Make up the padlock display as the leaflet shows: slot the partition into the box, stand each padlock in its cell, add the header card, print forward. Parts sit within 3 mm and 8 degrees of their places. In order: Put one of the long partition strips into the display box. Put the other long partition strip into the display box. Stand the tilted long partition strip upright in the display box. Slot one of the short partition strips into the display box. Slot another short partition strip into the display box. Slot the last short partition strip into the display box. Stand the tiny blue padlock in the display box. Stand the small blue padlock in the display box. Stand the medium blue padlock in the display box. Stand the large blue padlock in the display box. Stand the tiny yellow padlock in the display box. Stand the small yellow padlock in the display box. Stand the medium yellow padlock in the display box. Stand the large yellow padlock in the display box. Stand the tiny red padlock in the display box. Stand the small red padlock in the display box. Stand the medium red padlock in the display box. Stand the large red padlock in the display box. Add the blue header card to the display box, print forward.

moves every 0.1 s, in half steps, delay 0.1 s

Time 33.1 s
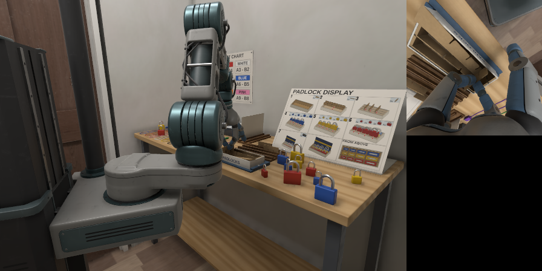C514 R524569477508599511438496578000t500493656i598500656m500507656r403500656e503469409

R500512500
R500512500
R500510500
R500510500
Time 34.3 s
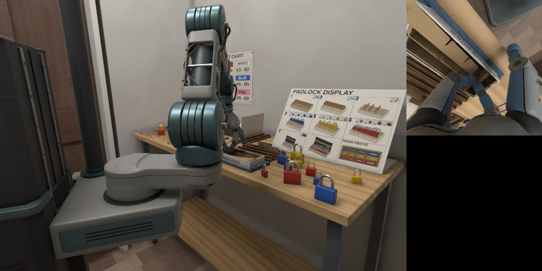C514 R524573477507599511438495578000t500493656i598500656m500507656r403500656e504469411

hold
R500502498
R500506498498502500500t500520487i499500500m500468475
R500510498496504500500
R500512498
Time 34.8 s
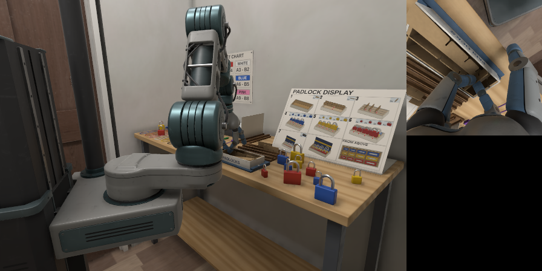C514 R524573477507599511438496579000t500493656i597500656m500507656r403500656e504470411

R500514498
hold
R500500500500500500500
hold
hold
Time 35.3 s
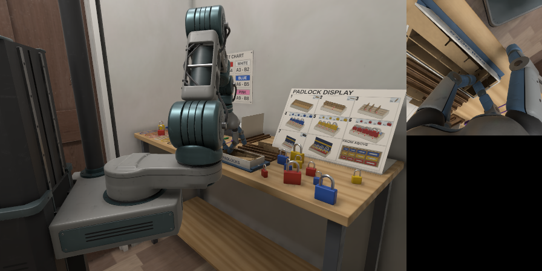C514 R524573477507599510439496579000t500493656i597500656m500507656r403500656e504470412

hold
hold
hold
R500500498498500500500
R500496498
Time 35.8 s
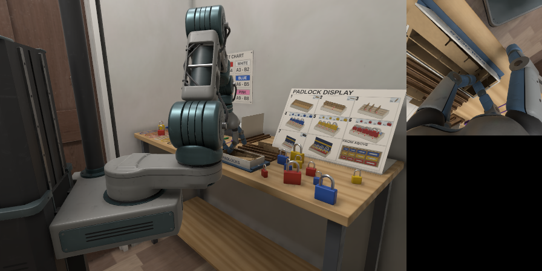C514 R524573477507599510439496579000t500493656i597500656m500507656r403500656e504470412

R500492498
R500488500
R500486500
R500484500
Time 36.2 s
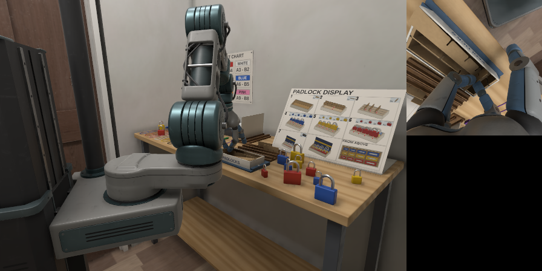C514 R524571477507599509439497579000t500493656i597500656m500507656r403500656e503469411

R500480500
R500480500
R500480500
R500480502
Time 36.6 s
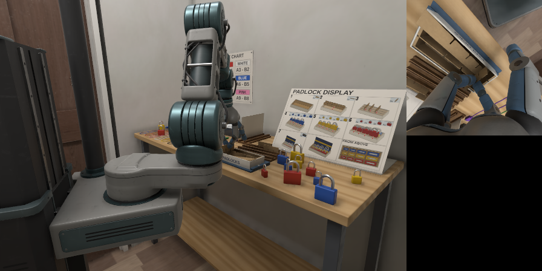C514 R524567477507599510439497579000t500493656i597500656m500507656r403500656e503468409

R500486500
R500496500
hold
hold
R511488509500518500500
